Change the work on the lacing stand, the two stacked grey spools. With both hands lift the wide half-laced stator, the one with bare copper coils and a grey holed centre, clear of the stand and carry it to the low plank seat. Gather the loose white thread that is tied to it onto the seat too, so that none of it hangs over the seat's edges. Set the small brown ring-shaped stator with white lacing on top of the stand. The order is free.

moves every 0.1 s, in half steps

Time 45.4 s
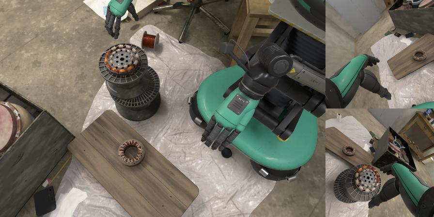C563 R457672423501600500432500426096t515488623i521606624m504606625r487607622l472604602e549593447 L531649312500600501567499574096t515512623i521394624m504394625r487393622l472396602e628627312

hold
R502500491 L501500498500498500500
R502502477 L504500493502496500500
R505506455498498500500 L509500485504492499500
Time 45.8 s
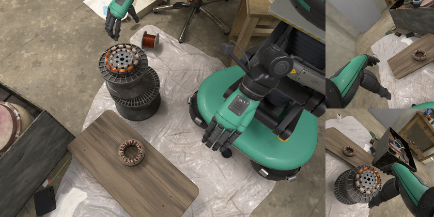C563 R458673420501600500432500426096t515488623i521606624m504606625r487607622l472604602e549593447 L531649311500600502566498575096t515512623i521394624m504394625r487393622l472396602e628627312

R509508438499496502500 L513500480505490497500
R511510421499496502500 L516500473507488496500
R513514404499496502500 L519498468507484496500
R514516393497496503500 L520500464509482496500
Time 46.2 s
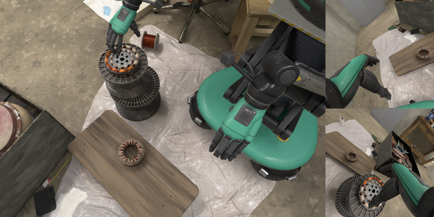C563 R460676402499600499435499424096t515488623i521606624m504606625r487607622l472604602e549596445 L535649306503600507557492582096t515512623i521394624m504394625r487393622l472396602e629627313

R513514389497496503500 L520500464509482496500
R515518391497496503500 L522500463509482496500
R514524393497496503500 L522500463509482496500
R515534397497496503500 L522500465509482496500
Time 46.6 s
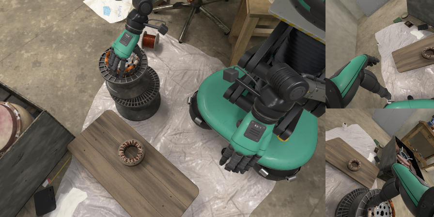C563 R463680379497600497437496423096t515488623i521606624m504606625r487607622l472604602e547603439 L540650298504599515546485587096t515512623i521394624m504394625r487393622l472396602e630627314

R512542400497496503500 L522500463509482496500
R511554406 L520500464509482496500
R511564413497498503500e497552433 L520500464509482494500
R512572418 L522500465509482494500e498500484
